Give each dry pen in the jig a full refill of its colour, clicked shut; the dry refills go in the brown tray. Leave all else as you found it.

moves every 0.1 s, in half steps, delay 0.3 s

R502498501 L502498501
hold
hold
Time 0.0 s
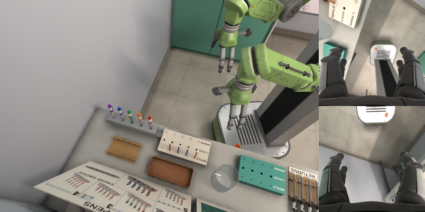C560 R562668409500600500507500400126t518426647i518574647m482574647r482426647e624633444 L560668344500600500493500600126t518574647i518426647m482426647r482574647e631633351

R503500500
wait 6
R503498502
hold
hold
hold
R503494500 L503494500
R503480500e500482500 L503480500e500482500
R502464501e500466500 L502464501e500466500
R502452501e500458500 L502452501e500458500
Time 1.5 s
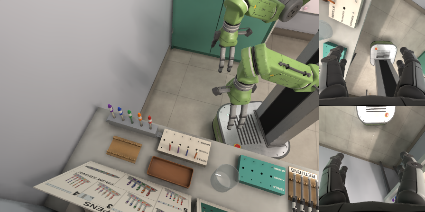C560 R562668409500600500507500400126t518426647i518574647m482574647r482426647e625633444 L560668344500600500493500600126t518574647i518426647m482426647r482574647e631633351

R502450501e500458500 L503450500e500458500
R502454501e500458500 L503454500e500458500
R502466501e500462500 L502466501e500462500
R503482500e500480500 L502482501e500478500
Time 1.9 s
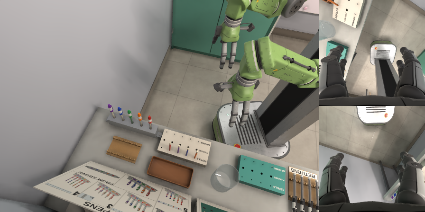C560 R562661409500600500507500400126t518426647i518574647m482574647r482426647e625627444 L560661344500600500493500600126t518574647i518426647m482426647r482574647e631627351

Re500494500
L502498501
R502498501
hold
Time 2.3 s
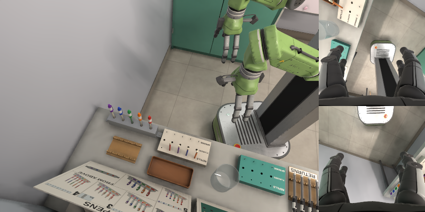C560 R562654409500600500507500400126t518426647i518574647m482574647r482426647e625619444 L560654344500600500493500600126t518574647i518426647m482426647r482574647e631619351

Rt500502500i500499500m500499500r500501500 L503498500t500498500i500502500m500502500r500498500
R498506509505492504500t500507500i500493500m500493500r500507500 L498500483488496503500t500493500i500507500m500507500r500493500
R494518518510480507500t500512500i500488500m500488500r500512500 L491502458474490508500t500488500i500512500m500512500r500488500
R487530528516466509500t500511500i500489500m500489500r500511500 L478498433457484517500t500489500i500511500m500511500r500489500
R480538533522456511500t500508499i500490499m500490499r500510499 L464490415444482525500t500491500i500511500m500511500r500489500
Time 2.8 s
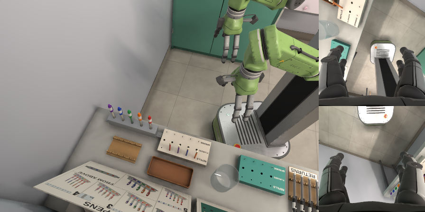C560 R562654409500600500507500400126t518427647i518573647m482573647r482427647e625619444 L560654344500600500493500600126t518573647i518427647m482427647r482573647e632619351

R477538530525450514500t500506500i500489500m500489500r500511500 L448474416438486536500t500494500i500511500m500511500r500489500
R474536525524448515500t500505500i500489500m500489500r500511500e508514503 L435460426439490544500t500495500i500511500m500511500r500489500e501542506
R473534520520448513500t500506500i500488500m500488500r500512500 L423444447446498552500t500495500i500511500m500511500r500489500
R474534515520446513500t500507500i500489500m500489500r500511500 L414432468451506558500t500494500i500511500m500511500r500489500
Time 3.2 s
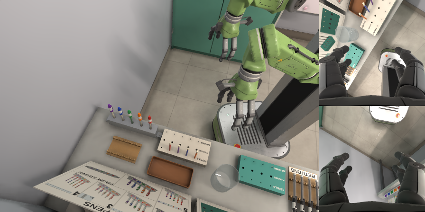C560 R559660415493599510530512405104t518440647i518560647m482560647r482440647e626623445 L554654329490595471481527594104t518560647i518440647m482440647r482560647e631626351

R471532508520446513500t500508500i500489500m500489500r500511500 L413422492459512561500t500492500i500511500m500511500r500489500
R470530503519446512500t500508500i500488500m500488500r500512500 L414418511466518562500t500491500i500512500m500512500r500488500
R470530497519446512500t500509500i500488500m500488500r500512500 L418414529471524561500t500491500i500512500m500512500r500488500
R469528492518446513500t500509500i500488500m500488500r500512500 L425414543476530562500t500491500i500512500m500512500r500488500
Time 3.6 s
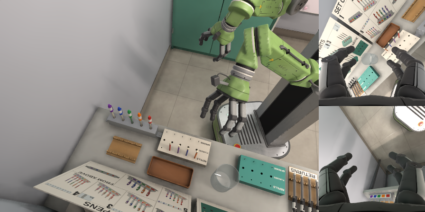C560 R552668420477595521562531428082t518448647i518546647m482546647r482454647e629627447 L537642316461567437463551577083t518553647i518454647m482454647r482546647e630635352

R471528486518446513500t500509500i500488500m500488500r500512500 L435414559481534561500t500492500i500512500m500512500r500488500
R472526484518446513500t500512500i500487500m500487500r500513500 L445414569485536559500t500489500i500513500m500513500r500487500
R473524480516446515500t500512500i500489500m500489500r500511500 L457416580488540556500t500488500i500511500m500511500r500489500
R474524475516446515500t500512500i500494500m500494500r500506500 L468416589492544554500t500487500i500506500m500506500r500494500
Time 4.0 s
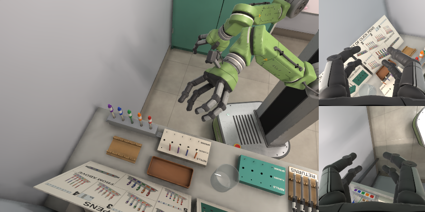C560 R544675419461590522582544464057t518459647i518532647m482532647r482468647e632632448 L518623321429528435452548573058t518542647i518468647m482468647r482532647e630641353

R475524474516446515500t500512500i500497500m500497500r500503500 L482420594494548551500t500487500i500504500m500504500r500496500
R476524472517446518500t500503499i500494498m500494498r500506498 L493426600495550549500t500494498i500511497m500511497r500489497
R477522470517448520500t500501500i500499500m500499500r500501500 L506434605496552545500t500498500i500501500m500501500r500499500
R478520469518448523500t500502500i500499500m500499500r500501500 L517444610495556539500t500497500
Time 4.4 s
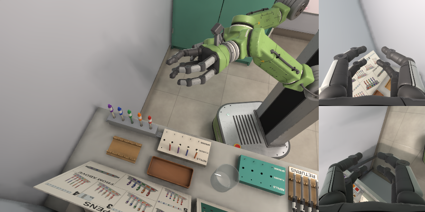C560 R538680416447583516584553500033t518471647i518520647m482520647r482480647e634635450 L508606336412495453455536582034t518530647i518480647m482480647r482520647e631644354

R480518470518448523500t500508498i500492497m500492497r500508497 L526458612493560532500
R483516472518450526500t500501500i500501500m500501500r500499500 L534474614491564526500i500498500m500498500r500502500
R486510475517454530500t500501501 L540496610491564516500
R488506479517458530500t500500501e514508508 L542518604488560503500e529446494
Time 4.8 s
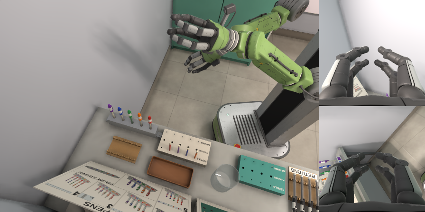C560 R531685408432573501566561543022t518478647i518517646m482517646r482483646e637638452 L507588362409460492481526595020t518521647i518484646m482484646r482516646e633647354

R490504483518460533500e517508510 L537542598486558489500e515472496
R490500487518462539500 L531570588481554476500
R490500493520464540500 L521596571479546462500
R494492498522466544500 L517608550479534452500
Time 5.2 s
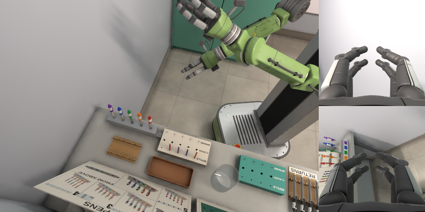C560 R527687402421559485533563570019t518481647i518517646m482517646r482483646e640641454 L515587386420451534520532593019t518518647i518482646m482482646r482518646e638639352

R499490504522470547500 L511616526478522446500
R506488509522472547500 L506620505481512443500e508452499
R511490508521474546500e515520504 L502616484482500441500e506466499
R516494509522474544500e508510499 L501608468482488444500e506488499
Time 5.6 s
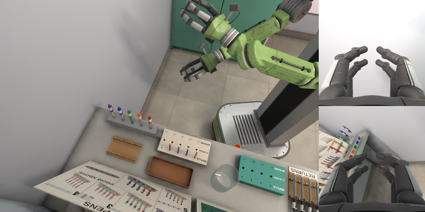C560 R524686399413538470494554584019t518482647i518517646m482517646r482483646e644643455 L520606403427478564556533576019t518518647i518482646m482482646r482518646e642633352

R521492516524474551500 L501600453484480448500e504500501
R533504510526470545500 L501598438485472446500e503502500
R536510502525470536500 L504586435487470450500e500496500
R534510498521474526500 L504564445490472463500e497492500
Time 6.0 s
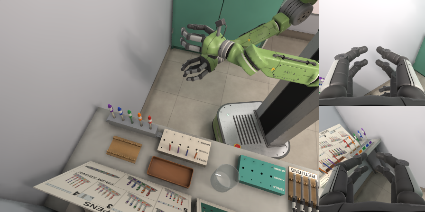C560 R526684400411515456463533587019t518482646i518517646m482517646r482483646e647646455 L521633400426518565568516572019t518518647i518482646m482482646r482518646e643627352

R525508496514482515500 L503540462492480477500e497498500
R511506498505492506500 L503516482
L501502496500498497500
hold
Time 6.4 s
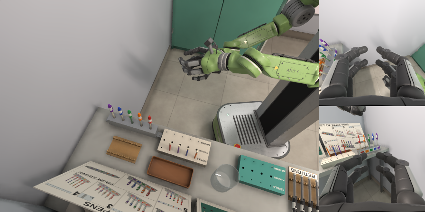C560 R533685401420501440440504580019t518482646i518517646m482517646r482483646e649646453 L521652387427549547555501584019t518518647i518482646m482482646r482518646e644627352

R501498498 L502498501
hold
hold
hold
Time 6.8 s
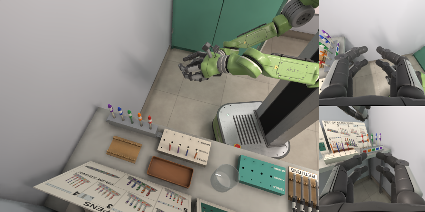C560 R534686400422501437437500578019t518482646i518517646m482517646r482483646e649647453 L521655384427553544552500586019t518518647i518482646m482482646r482518646e643627352

L503498502
hold
L503498500
hold
hold
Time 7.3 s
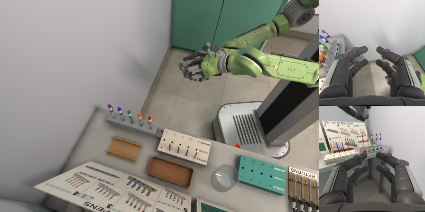C560 R534685400422501437437500578019t518482646i518517646m482517646r482483646e648647453 L521655385427553544552500586019t518518647i518482646m482482646r482518646e643627352

hold
Re500498500 Le498516499
Re500496500 Le497532500
hold
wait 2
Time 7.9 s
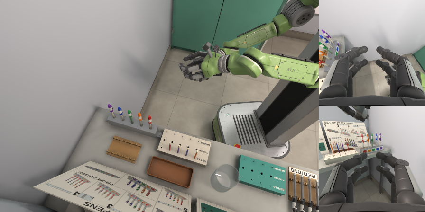C560 R534685400422501437437500578019t518482646i518517646m482517646r482483646e648646453 L521655384427553544552500586019t518518647i518482646m482482646r482518646e643629352

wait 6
B501499502
B507494510
B516486524
B525478538
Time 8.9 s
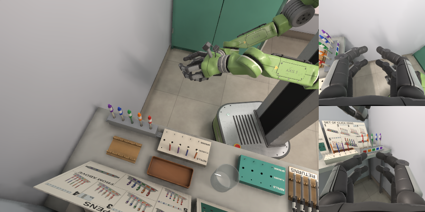C560 R534685400422501437437500578019t518482646i518517646m482517646r482483646e648646453 L521655384427553544552500586019t518518647i518482646m482482646r482518646e643631352

B532471550
B539466559
B545462567
B548461571
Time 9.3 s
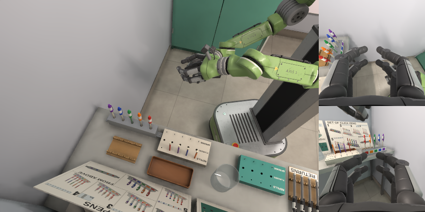C560 R529685396427501432432500573019t518482646i518517646m482517646r482483646e638646457 L518654379424552539546500589019t518518647i518482646m482482646r482518646e640631356

B550460573
B549460572
B545462568
B541466562
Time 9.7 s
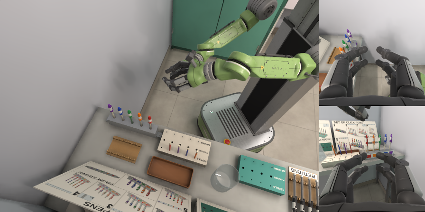C560 R511685386441500419419500559019t518482646i518517646m482517646r482483646e607646466 L503654367418553523527500596019t518518647i518482646m482482646r482518646e629631367

B534471552
B526477540
B518485527
B509493513
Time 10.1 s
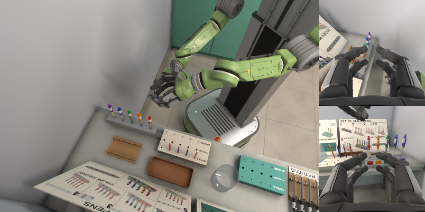C560 R495686369459501409409501541019t518482646i518517646m482517646r482483646e574646468 L491655349415553506507500600019t518518647i518482646m482482646r482518646e615631375

hold
hold
hold
hold
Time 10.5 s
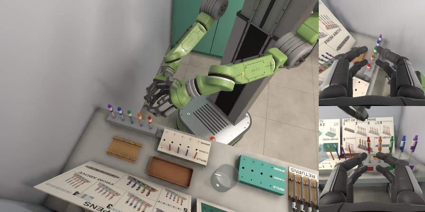C560 R490686361468501405405501532019t518482646i518517646m482517646r482483646e559646467 L487655341415553498498500600019t518518647i518482646m482482646r482518646e609631378

hold
R493508480 L488520496
R491512458 L482538491
R486516439 L480544490
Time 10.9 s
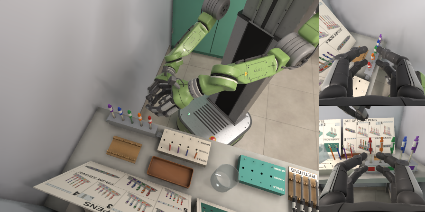C560 R491685361468501405405500532019t518482646i518517646m482517646r482483646e559646467 L489654341415553498498500600019t518518647i518482646m482482646r482518646e609631378

R484520428500498500500 L483538490500498500500
R483512432 L491522496
R487504448 L498508499
R492500467 L502498501
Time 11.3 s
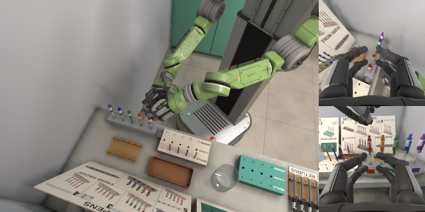C560 R489688353468500405405500532019t518482646i518517646m482517646r482483646e553648462 L485661340415553499498500600019t518518647i518482646m482482646r482518646e606633377

R494498481
R499498492
hold
hold
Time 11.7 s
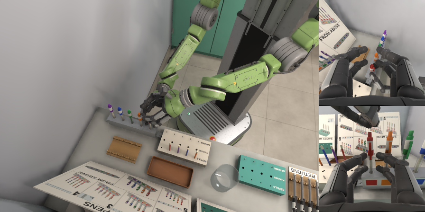C560 R485690341468500405405500532019t518482646i518517646m482517646r482483646e546650453 L483664338415553498497500600019t518518647i518482646m482482646r482518646e605634376

hold
hold
Ri500501500e500498500 Le498514499
Re498496499 Le498526499
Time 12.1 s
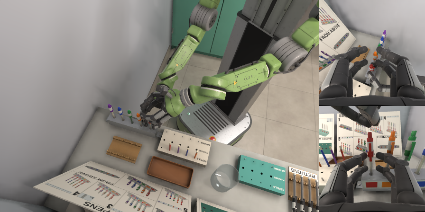C560 R485690340468500405405500532019t518482646i518517646m482517646r482483646e545650452 L483664339415553498497500600019t518518647i518482646m482482646r482518646e605634376

Re498496499 Le497530498
Ri500502501
hold
hold
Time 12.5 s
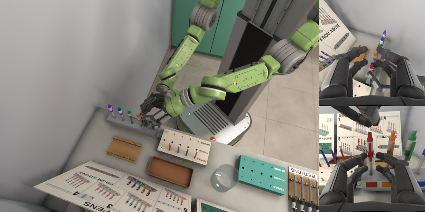C560 R485690340468500405405500532019t518482646i518517646m482517646r482483646e545649452 L483664339415553498497500600019t518518647i518482646m482482646r482518646e605637376

hold
hold
Ri500500499
hold
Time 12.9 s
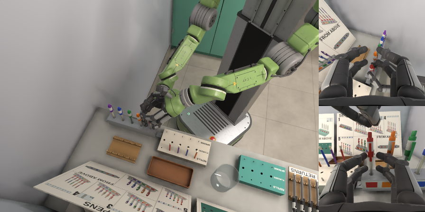C560 R485690340468500405405500532019t518482646i518518647m482517646r482483646e545649452 L483664339415553498497500600019t518518647i518482646m482482646r482518646e604639376

R503500502i500499500
R506500502
hold
hold
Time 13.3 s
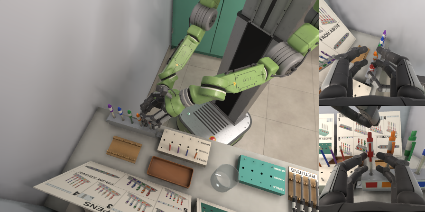C560 R485690340468500405405500532020t518482646i518518646m482517646r482483646e545649451 L483664339415553498497500600019t518518647i518482646m482482646r482518646e604639376

hold
R502498501t500504500i500495500m500496500r500504500 L505504504
Rt500505500 L506508505
Rt500505500i500494500m500495500r500505500 L508514503
Rt500505500i500494500m500495500r500505500 L506520502
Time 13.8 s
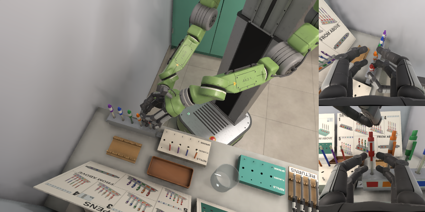C560 R486690340469500405405500531019t518482646i518518647m482517646r482483646e545649452 L483664339415553498497500600019t518518647i518482646m482482646r482518646e604639376

Rt500499500i500499499m500495500r500505500 L503522502498500499500
Rt500503498i500494497m500496498r500504498 L502520501
Rt500510495i500485493m500488494r500512494 L502516501
Rt500516493i500478490m500481490r500520490 L502512501
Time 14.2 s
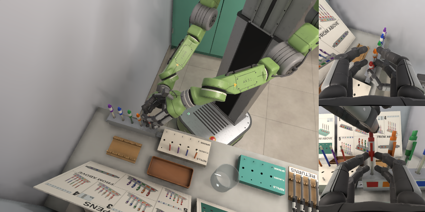C560 R486690340469500405405500531010t518487647i518513648m482513647r482487647e545649452 L484667339415553498497500600019t518518647i518482646m482482646r482518646e606639377

Rt500517493i500477489m500479489r500522489 L502506501
Rt500516493m500479490
hold
hold
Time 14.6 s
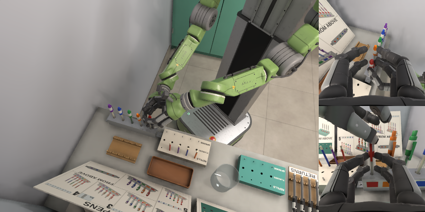C560 R486690340469500405405500531008t518487646i518512646m482511646r482488646e545649452 L484671339416553498497500600019t518518647i518482646m482482646r482518646e606640377

Lm500510500r500490500
hold
Lm500508500r500490500
Lm500507499r500488498
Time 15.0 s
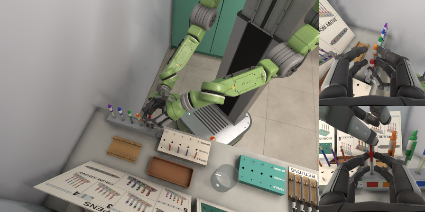C560 R486690340469500405405500531007t518488646i518511646m482511646r482489646e545649452 L485672339416553498497500600019t518518647i518482646m482482646r482518646e606640377

Lm500510498r500487497
Lm500514496r500485495
Lm500517494r500482493
Lm500519492r500482492
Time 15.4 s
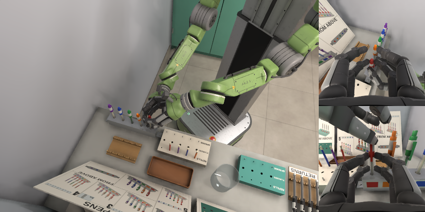C560 R485690340469500405405500531007t518488646i518511646m482511646r482489646e545649452 L485671339415553498497500600019t518518647i518482646m482487648r482512649e606640377

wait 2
L502500501
L502496501
L502492501
L499486502
R502500504 L499476502
L502466501
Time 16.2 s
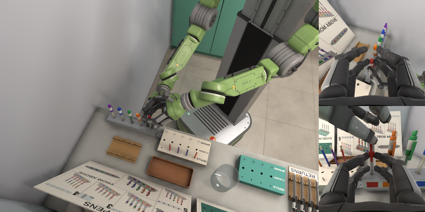C560 R485690340469500405405500531007t518488646i518511646m482511646r482489646e545649452 L485671339416554498497500600019t518518647i518482646m482488649r482512649e606640377

L503470502
L502476501
L502486501
hold
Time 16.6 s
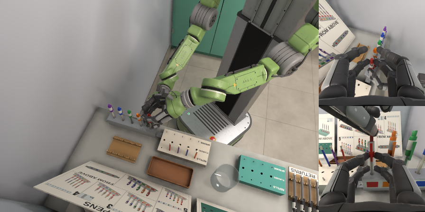C560 R486690340469500405405500531007t518488646i518511646m482511646r482489646e545649452 L485667339415553497497500600019t518518647i518482646m482488649r482512649e606639377

hold
hold
hold
R502498501 L520488487501500488500
